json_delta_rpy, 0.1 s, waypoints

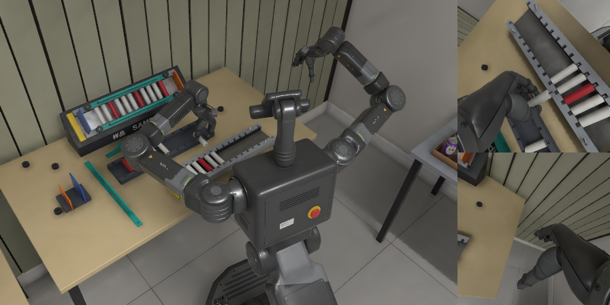R 474 -368 267, 0 0 -100, 100 0 0, 96, tips 15 -12 123, 21 106 124, 4 106 125, -13 107 122, -28 104 102. L 471 86 87, -9 44 -89, -19 87 45, 15, tips 15 -33 124, 24 -62 125, 6 -63 125, -10 -42 56, -22 -42 51. Base. Camera -657 584 1260, 61 -34 -71, -46 -89 3

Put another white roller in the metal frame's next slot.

{"right": {"position": {"x": 0.1, "y": -0.2, "z": 0.1}, "rotation": {"roll": 0.0, "pitch": -0.1, "yaw": 0.0}, "thumb": {"thumb_x": -0.1, "thumb_y": 0.0, "thumb_z": 0.0}}, "left": {"position": {"x": -66.2, "y": -66.2, "z": -24.3}, "rotation": {"roll": 6.6, "pitch": 1.8, "yaw": 0.1}, "grip": 0.00, "thumb": {"thumb_x": 0.6, "thumb_y": -8.9, "thumb_z": -3.1}, "index": {"index_x": -1.1, "index_y": 4.1, "index_z": -2.0}, "middle": {"middle_x": 0.0, "middle_y": 4.0, "middle_z": -2.0}, "ring": {"ring_x": -0.4, "ring_y": -0.1, "ring_z": -0.2}, "little": {"little_x": 0.6, "little_y": 0.8, "little_z": 0.3}}, "base": {"forward": -0.1, "left": -0.2, "turn_left": 0.0}}
